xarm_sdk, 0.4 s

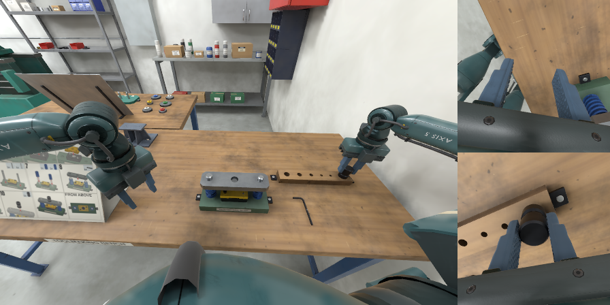R 383 -519 62, 0 0 -100, -43 -90 0, 31. L 376 150 133, 0 0 -100, 69 -73 0, 47. Base. Head -13 41. Camera 111 -18 474, 73 -16 -66, -22 -98 0
right.set_servo_cartesian([383.5, -519.3, 62.5, 180.0, 0.2, -25.5])
right.set_gripper_position(239)
left.set_servo_cartesian([375.8, 150.2, 132.9, -179.9, -0.1, 43.4])
left.set_gripper_position(366)
base.move(0.0, 0.0, 0.0)
head.move(-12.6, 41.3)

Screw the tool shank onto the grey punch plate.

right.set_servo_cartesian([384.1, -495.2, 105.3, 180.1, 0.2, -20.9])
right.set_gripper_position(166)
left.set_servo_cartesian([375.8, 150.3, 133.0, -179.9, -0.1, 43.4])
base.move(0.0, 0.1, 0.0)
head.move(-12.5, 41.3)
